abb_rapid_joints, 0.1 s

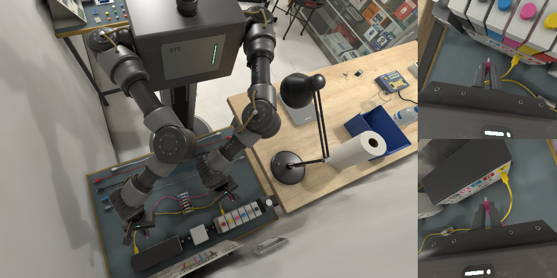R joints 89 -22 120 94 52 -27 32, 610 -330 72, 43 3 -90, -17 -98 -11, 11. L joints 89 -17 -128 65 -73 -7 10, 587 37 76, 34 33 -88, 29 -93 -23, 11. Torso joints 840. Base. Camera 645 -186 1020, -33 22 -92, 32 94 11
T_ROB_R: MoveAbsJ [89.4,-21.8,120.5,93.6,52.2,-27.1,31.7], vmax, fine, tool0;
T_ROB_R: g_MoveTo 10.9;
T_ROB_L: MoveAbsJ [89.5,-16.7,-128.0,65.0,-72.8,-7.1,10.0], vmax, fine, tool0;
T_ROB_L: g_MoveTo 10.9;
Set_torso [840.2];
Set_base [0.0,0.0,0.0];

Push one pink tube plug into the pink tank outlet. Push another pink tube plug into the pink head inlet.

T_ROB_R: MoveAbsJ [88.5,-20.1,119.7,88.4,57.4,-26.5,22.5], vmax, fine, tool0;
T_ROB_R: g_MoveTo 0.0;
T_ROB_L: MoveAbsJ [87.6,-17.5,-126.7,61.1,-71.1,-11.2,-3.5], vmax, fine, tool0;
T_ROB_L: g_MoveTo 0.0;
Set_base [0.2,0.0,0.0];
